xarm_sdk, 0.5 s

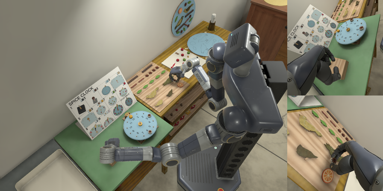R 303 -407 66, 0 0 -100, 90 -43 0, 17, tips 15 31 124, 24 63 125, 6 62 125, -10 43 56, -22 41 51. L 616 219 157, 0 0 -100, -14 99 0, 9, tips 17 -30 106, 18 -64 108, 7 -44 74, -10 -40 66, -21 -39 60. Base. Camera 353 738 1296, 11 -62 -77, -99 -9 -7
right.set_servo_cartesian([303.1, -407.2, 65.5, 180.0, 0.2, 64.6])
right.set_gripper_position(148)
right.move_thumb(14.9, 30.8, 124.1)
right.move_index(23.5, 62.7, 125.2)
right.move_middle(6.3, 62.4, 125.2)
right.move_ring(-9.6, 42.7, 56.0)
right.move_little(-21.7, 41.3, 51.0)
left.set_servo_cartesian([615.7, 219.3, 157.0, 179.9, 0.0, -171.7])
left.set_gripper_position(79)
left.move_thumb(17.3, -29.9, 106.0)
left.move_index(17.7, -64.2, 107.8)
left.move_middle(6.5, -43.6, 73.9)
left.move_ring(-9.9, -40.3, 66.3)
left.move_little(-21.1, -38.7, 59.6)
base.move(0.0, 0.0, 0.0)

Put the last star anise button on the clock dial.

right.set_servo_cartesian([367.4, -302.6, 78.9, 179.9, -0.1, 68.8])
right.set_gripper_position(17)
right.move_thumb(15.5, 44.3, 120.1)
right.move_index(22.5, 56.8, 123.5)
right.move_middle(6.1, 56.0, 122.8)
right.move_ring(-9.7, 43.0, 55.8)
right.move_little(-21.4, 41.3, 51.0)
left.set_servo_cartesian([615.7, 219.2, 157.1, 179.9, 0.0, -171.7])
left.set_gripper_position(81)
left.move_thumb(17.3, -30.1, 106.0)
left.move_index(17.7, -64.3, 107.8)
left.move_middle(6.5, -43.5, 73.4)
left.move_ring(-10.0, -40.4, 66.0)
left.move_little(-20.7, -38.7, 59.6)
base.move(0.0, 0.1, 0.0)
